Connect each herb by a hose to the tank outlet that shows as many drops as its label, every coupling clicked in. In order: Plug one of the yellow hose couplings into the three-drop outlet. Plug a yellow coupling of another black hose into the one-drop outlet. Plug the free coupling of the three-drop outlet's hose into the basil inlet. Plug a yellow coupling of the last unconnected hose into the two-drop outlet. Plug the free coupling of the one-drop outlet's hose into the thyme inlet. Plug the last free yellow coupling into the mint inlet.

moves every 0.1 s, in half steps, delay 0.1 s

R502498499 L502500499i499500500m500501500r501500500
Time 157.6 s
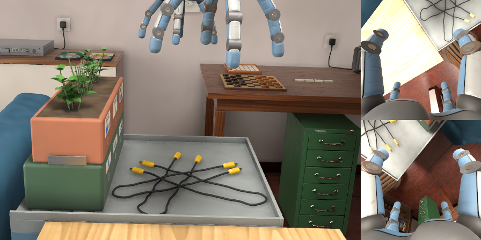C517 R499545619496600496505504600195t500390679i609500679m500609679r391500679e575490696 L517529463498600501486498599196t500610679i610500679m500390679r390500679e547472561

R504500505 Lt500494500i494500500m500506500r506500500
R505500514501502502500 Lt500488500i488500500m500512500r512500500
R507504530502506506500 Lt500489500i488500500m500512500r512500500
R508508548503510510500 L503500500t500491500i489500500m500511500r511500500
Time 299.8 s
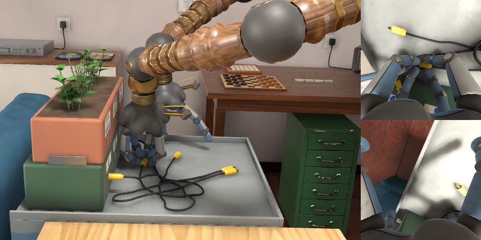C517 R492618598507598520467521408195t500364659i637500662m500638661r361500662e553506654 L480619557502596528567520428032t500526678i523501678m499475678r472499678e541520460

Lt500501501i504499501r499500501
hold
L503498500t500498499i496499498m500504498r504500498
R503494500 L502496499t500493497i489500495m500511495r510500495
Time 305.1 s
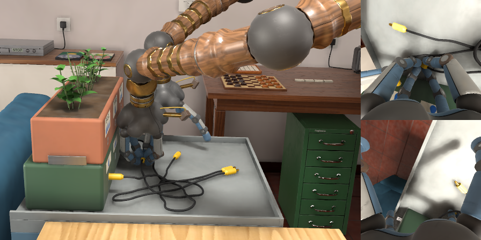C517 R491616597507598519467521408195t500364659i637500662m501637662r361500662e553506654 L478618556501594534568524431012t500520678i511500677m500488678r480499678e544522456

R510466527 L504496499
R514462532e507476530 L504492499
R519464533e508474531 L506486498i491499495m500512493r516503491
R524466532m500499500 L509480498i489499494m501512493r514505492
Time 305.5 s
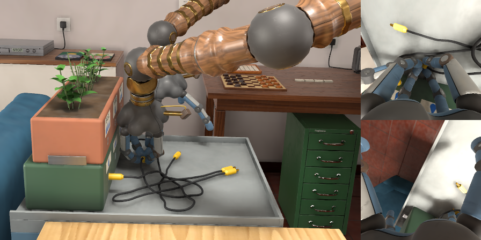C517 R494608604507598520467521408195t500364659i637500662m499640661r361500662e554500662 L479617556501594533568524431009t500520678i508501675m499492676r481497678e544522456

R525466531 L509476498
R527466530m502497501 L508474497
R526472528m504497501 L506476498e494486502
R521478522 L506482498
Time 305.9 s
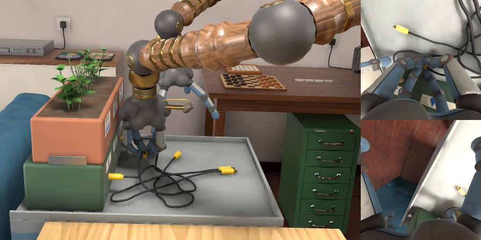C517 R499601610507598520467521408195t500364659i637500662m500636663r361500662e558495671 L480612555501594533568524431009t500520678i508502676m498492676r481498678e544519453

R511488512m501502499 L506490501
R502496503m500503498 Lr513506493
hold
hold
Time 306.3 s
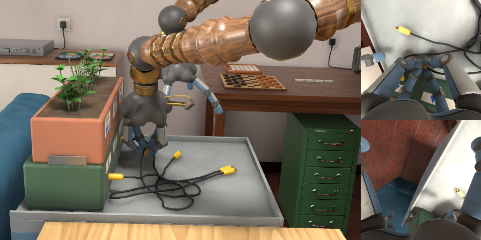C517 R500600611507598520467521408195t500364659i637500662m501637662r361500662e559494672 L480611555501594533568524431009t500520678i508502676m498492676r481498678e544518453

hold
L502494496498494501500r514507492
L503488488498488504500
L505480476498476507500
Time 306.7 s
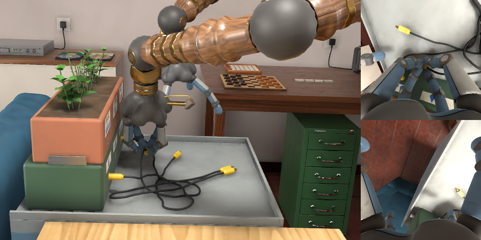C517 R500600611507598520467521408195t500364659i637500662m501637662r361500662e559494672 L480610554498595532571524434009t500520678i508502676m498492676r481498678e544517451

L507472465497464510500
L506466458497456512500e520476453
L506464454498452514500e522474452
L506466451499448516500
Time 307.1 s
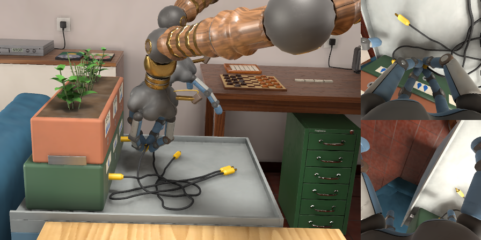C517 R500600611507598520467521408195t500364659i637500662m501637662r361500662e559494672 L481603545480594527586530458009t500520678i508502676m498492676r481498678e549512440

L509472451502448516500t500489494r513508493
L509474451507450517500
L506478451511450519500
L506482451510450520500e547546466
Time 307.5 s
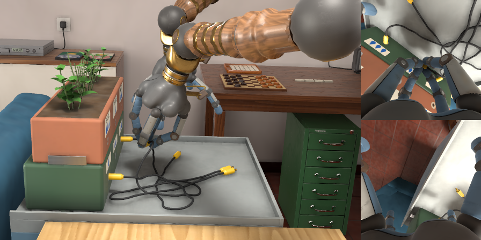C517 R500600611507598520467521408195t500364659i637500662m501637662r361500662e559495672 L481598534459589520590543495009t500520678i508502676m498492676r481498678e559516429

L507482452511450522500e547552473
L506482454514452522500e552562479
L506482454515454521500e557568483
L507480452518454524500e562572487
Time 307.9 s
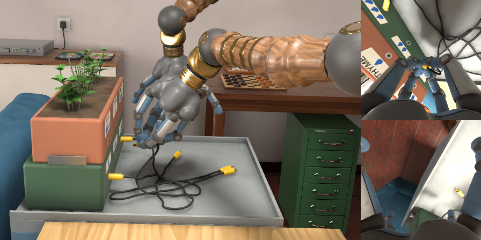C517 R500600611507598520467521408195t500364659i637500662m501637662r361500662e559494672 L481594523440580510578554531009t500520678i508502676m498492676r481498678e571529423

L507478452522456526500e569574489
L506476454523460528500e574576493
L504476455522462526500e571574502
L496484464519468523500e554564510
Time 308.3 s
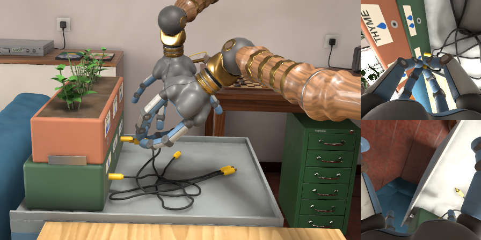C517 R500600611507598520467521408195t500364659i637500662m501637662r361500662e559495672 L481588511424565502552559562009t500520678i508502676m497492676r481498678e588545421

L485490473516476518500
L477496485508486511500
L474500492504494505500
L479502498
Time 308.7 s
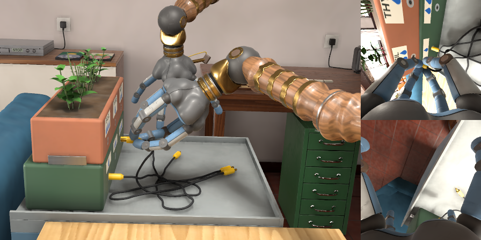C517 R500600611507598520467521408195t500364659i637500662m501637662r361500662e559495672 L476587507419558497539557572009t500520678i508502676m497492676r481498678e592552423

L488500501
L497500502498500501500
hold
L501498502
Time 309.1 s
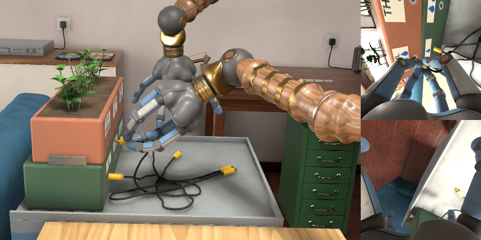C517 R500600611507598520467521408195t500364659i637500662m501637662r361500662e559495672 L474587507419558497538558572009t500520678i508502676m497492676r481498678e592552424

hold
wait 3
L504496502
hold
L502498503
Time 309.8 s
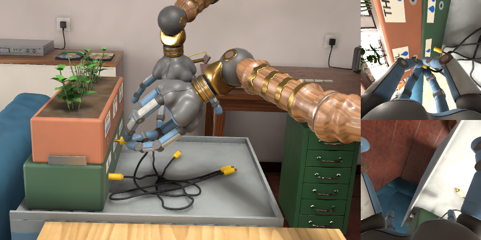C517 R500600611507598520467521408195t500364659i637500662m501637662r361500662e559495672 L474587507419558497538558572009t500520678i508502676m497492676r481498678e592552424

hold
hold
hold
L498498501
L493498500500500503500e491496504
